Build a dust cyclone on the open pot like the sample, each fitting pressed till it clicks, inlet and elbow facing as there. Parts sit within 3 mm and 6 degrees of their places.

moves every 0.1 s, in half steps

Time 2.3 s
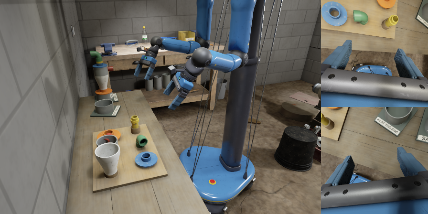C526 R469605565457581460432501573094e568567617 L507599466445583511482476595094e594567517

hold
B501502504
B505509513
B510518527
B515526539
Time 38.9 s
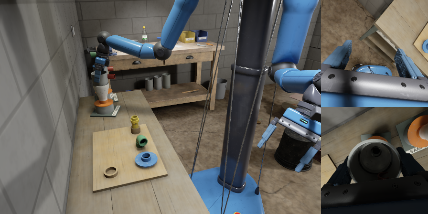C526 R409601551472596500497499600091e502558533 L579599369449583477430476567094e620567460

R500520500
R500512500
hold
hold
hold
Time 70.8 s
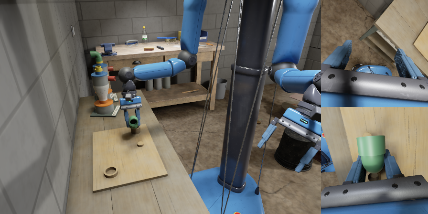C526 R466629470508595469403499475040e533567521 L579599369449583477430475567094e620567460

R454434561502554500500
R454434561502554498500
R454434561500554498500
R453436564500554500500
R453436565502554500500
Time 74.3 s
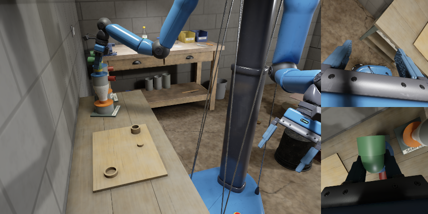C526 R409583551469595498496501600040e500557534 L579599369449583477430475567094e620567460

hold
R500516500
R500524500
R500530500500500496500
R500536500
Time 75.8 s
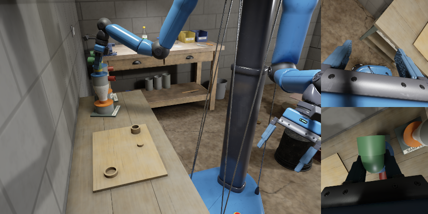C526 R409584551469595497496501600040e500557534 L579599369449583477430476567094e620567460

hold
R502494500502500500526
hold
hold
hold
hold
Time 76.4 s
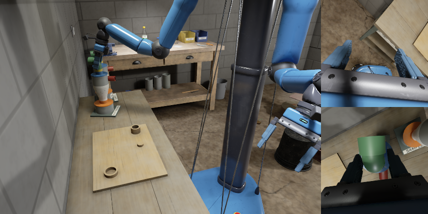C526 R409583551469595498496501600061e500557534 L579599369449583477430476567094e620567460

hold
R500498500
R498484500
R498468500
R502454500
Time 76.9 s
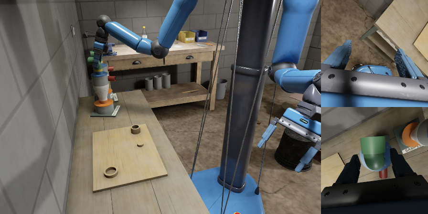C526 R409579550469595498496501600066e498556534 L579599369449583477430476567094e620567460

R502446500
R500442500
R502444500
R514452498500500502500
R530464495501500508500
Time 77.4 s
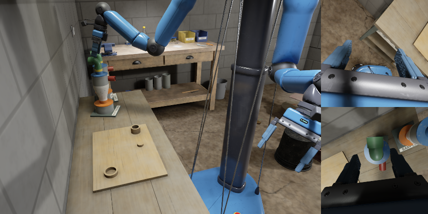C526 R410565550468595498496500600066e494554536 L579599369449583477430475567094e620567460

R553474490504500518500
R575480484507500525500
R583484483505500528500
R579488483505500526500
R559494488504500518500
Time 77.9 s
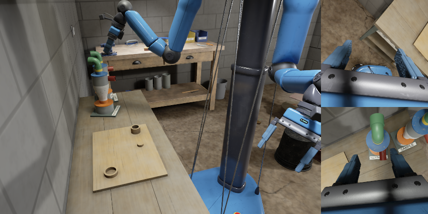C526 R430559546448585503497495600066e516564530 L579599369449583477430475567094e620567460

R535500492501500508500
R514502496500500502500
R502502500
hold
hold
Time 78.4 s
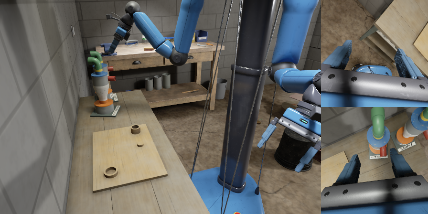C526 R434559545445583503497494600066e523565529 L579599369449583477430476567094e620567460

hold
R502500500
hold
hold
hold
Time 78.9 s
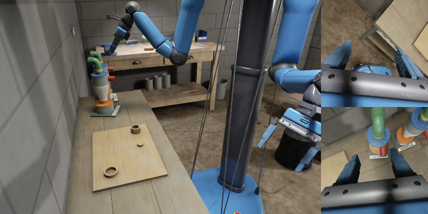C526 R435559545445583503497494600066e523565529 L579599369449583477430475567094e620567460

hold
hold
hold
hold
hold
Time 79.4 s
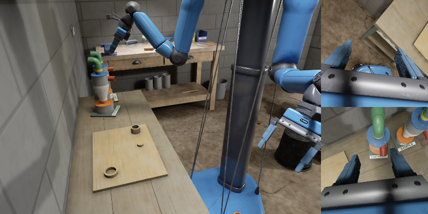C526 R435559545445583503497494600066e523565529 L579599369449583477430475567094e620567460

hold
hold
hold
hold
hold
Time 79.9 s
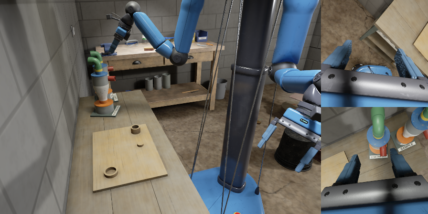C526 R435559545445583503497494600066e523565529 L579599369449583477430475567094e620567460

done
